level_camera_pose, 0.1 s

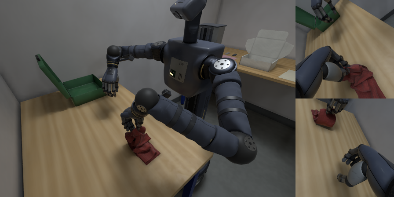R -192 409 678, 0 100 -1, -13 -1 -99, 36, tips 15 22 124, 21 72 126, 4 72 125, -12 73 122, -27 75 109. L -56 434 430, 2 100 -2, 61 -3 -79, 0, tips 16 -41 123, 22 -54 127, 2 -48 126, -13 -47 122, -28 -49 109. Base. Camera 540, -1 56 83, 100 2 0
R452602420500600499487499401036t500500500i500500500m500500500r500500500l500500500 L486608358502600498561497421000t500500500i500500500m500500500r500500500l500500500 B500500500

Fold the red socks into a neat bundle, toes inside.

Rt500499500m500501500l499499500 L491611350503600498561496421000t504466482i497526488m503510494
